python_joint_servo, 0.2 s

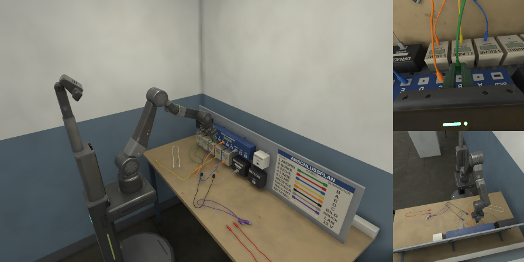R joints -3 41 74 -3 42 6, 700 -38 217, 38 -1 -93, 3 100 0, 10. Torso joints 545. Base. Camera -244 -1195 1053, 50 74 -45, 82 -57 -3
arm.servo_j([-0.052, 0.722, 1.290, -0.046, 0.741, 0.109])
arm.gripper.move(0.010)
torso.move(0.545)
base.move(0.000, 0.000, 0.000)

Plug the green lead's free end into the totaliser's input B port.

arm.servo_j([-0.050, 0.747, 1.245, -0.041, 0.765, 0.100])
arm.gripper.move(0.000)
